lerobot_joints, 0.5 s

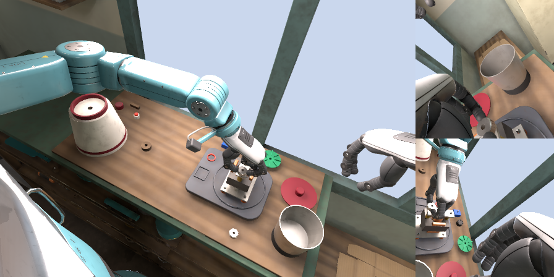R joints 125 63 -110 87 124 -65 -37, 527 -320 296, 0 0 -100, 55 83 0, 17, tips 15 31 124, 24 62 126, 7 63 125. L joints 86 6 -85 81 73 -55 9, 491 -124 148, 0 -1 -100, -38 92 -1, 9, tips 18 -30 106, 18 -63 108, 6 -45 63. Torso joints 296. Base. Camera 165 -236 657, 53 37 -76, 63 -78 7
{"right_j1.pos": 125.4, "right_j2.pos": 62.8, "right_j3.pos": -110.4, "right_j4.pos": 87.3, "right_j5.pos": 123.7, "right_j6.pos": -64.8, "right_j7.pos": -37.5, "right_grip.pos": 17, "right_thumb_x.pos": 15.4, "right_thumb_y.pos": 31.0, "right_thumb_z.pos": 124.4, "right_index_x.pos": 23.7, "right_index_y.pos": 62.4, "right_index_z.pos": 125.6, "right_middle_x.pos": 6.5, "right_middle_y.pos": 62.7, "right_middle_z.pos": 125.2, "left_j1.pos": 86.3, "left_j2.pos": 5.7, "left_j3.pos": -84.7, "left_j4.pos": 81.5, "left_j5.pos": 72.8, "left_j6.pos": -55.1, "left_j7.pos": 9.1, "left_grip.pos": 9, "left_thumb_x.pos": 18.3, "left_thumb_y.pos": -29.9, "left_thumb_z.pos": 106.3, "left_index_x.pos": 17.7, "left_index_y.pos": -63.0, "left_index_z.pos": 107.9, "left_middle_x.pos": 6.3, "left_middle_y.pos": -44.7, "left_middle_z.pos": 62.9, "t1.pos": 295.8, "forward.pos": 0.0, "left.pos": 0.0, "turn_left.pos": 0.0}

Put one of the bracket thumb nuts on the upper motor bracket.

{"right_j1.pos": 125.3, "right_j2.pos": 62.8, "right_j3.pos": -110.4, "right_j4.pos": 87.3, "right_j5.pos": 123.8, "right_j6.pos": -64.8, "right_j7.pos": -37.5, "right_grip.pos": 18, "right_thumb_x.pos": 15.5, "right_thumb_y.pos": 30.7, "right_thumb_z.pos": 124.5, "right_index_x.pos": 24.0, "right_index_y.pos": 62.0, "right_index_z.pos": 125.5, "right_middle_x.pos": 6.5, "right_middle_y.pos": 62.9, "right_middle_z.pos": 125.3, "left_j1.pos": 86.8, "left_j2.pos": 5.7, "left_j3.pos": -85.8, "left_j4.pos": 80.3, "left_j5.pos": 73.9, "left_j6.pos": -53.6, "left_j7.pos": 8.1, "left_grip.pos": 0, "left_thumb_x.pos": 18.3, "left_thumb_y.pos": -35.2, "left_thumb_z.pos": 103.8, "left_index_x.pos": 19.0, "left_index_y.pos": -55.0, "left_index_z.pos": 104.0, "left_middle_x.pos": 6.3, "left_middle_y.pos": -44.5, "left_middle_z.pos": 63.5, "t1.pos": 296.1, "forward.pos": 0.2, "left.pos": -0.1, "turn_left.pos": 0.0}
